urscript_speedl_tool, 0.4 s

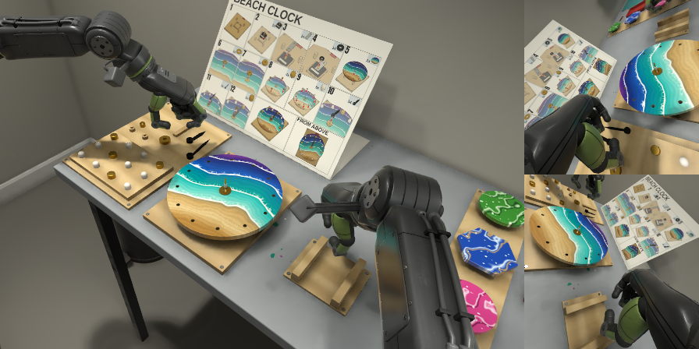R 139 492 391, 0 100 0, -13 0 99, 10, tips 17 29 106, 17 65 107, 6 43 74, -10 40 66, -22 39 60. L -146 494 661, 0 100 -1, -99 0 -13, 18, tips 17 -24 106, 17 -70 108, 6 -44 74, -10 -40 65, -22 -39 60. Base. Camera 571, 4 68 73, 100 -6 0

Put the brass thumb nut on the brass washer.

speedl(in_tool([0.001, 0.001, 0.000, 0.00, 0.00, 0.00]), a=5) # right
rq_move(227) # right
set_thumb([0.000, 0.000, 0.000]) # right
set_index([0.000, 0.000, 0.000]) # right
set_middle([0.000, 0.000, 0.000]) # right
set_ring([0.000, 0.000, 0.000]) # right
set_little([0.000, 0.000, 0.000]) # right
speedl(in_tool([-0.136, 0.083, 0.042, -0.01, -0.01, -0.26]), a=5) # left
rq_move(207) # left
set_thumb([0.000, 0.000, 0.000]) # left
set_index([0.000, 0.000, 0.000]) # left
set_middle([0.000, 0.000, 0.000]) # left
set_ring([0.000, 0.000, 0.000]) # left
set_little([0.000, 0.000, 0.000]) # left
set_base([0.000, 0.000, 0.000])
